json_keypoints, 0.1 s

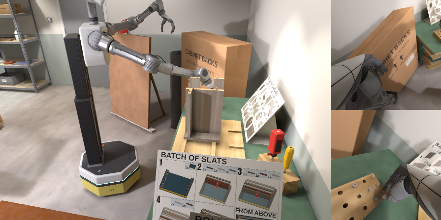R 839 -411 800, 0 0 -100, 100 -10 0, 0, tips 17 43 135, 17 62 135, 7 48 72, -11 45 63. L 650 294 1186, -17 0 -98, -97 16 17, 67, tips 12 -9 134, 25 -93 135, 7 -93 136, -12 -93 132. Base. Camera 208 -1856 1509, 16 88 -45, 98 -20 -3
{"right": {"points": [839.6, -410.7, 920.4, 829.3, -409.9, 800.5, 849.3, -411.8, 800.4], "thumb": [17.2, 42.8, 134.7], "index": [17.2, 62.0, 135.3], "middle": [6.7, 47.6, 72.5], "ring": [-11.2, 44.6, 63.5]}, "left": {"points": [671.2, 294.0, 1304.4, 607.9, 301.3, 1193.7, 692.9, 286.9, 1178.7], "thumb": [11.8, -9.2, 133.8], "index": [25.0, -92.9, 135.4], "middle": [6.7, -92.8, 135.5], "ring": [-11.6, -93.3, 131.6]}, "base": [0.0, 0.0, 0.000]}

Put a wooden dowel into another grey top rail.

{"right": {"points": [839.8, -411.4, 943.9, 829.6, -410.5, 823.9, 849.5, -412.5, 823.9], "thumb": [18.2, 48.8, 132.7], "index": [18.1, 58.0, 134.3], "middle": [6.7, 47.6, 70.3], "ring": [-11.2, 44.6, 63.1]}, "left": {"points": [671.2, 294.0, 1304.4, 607.8, 301.4, 1193.8, 692.7, 287.0, 1178.7], "thumb": [12.1, -8.4, 134.2], "index": [25.7, -92.2, 135.4], "middle": [6.7, -92.7, 135.5], "ring": [-11.5, -93.4, 131.6]}}
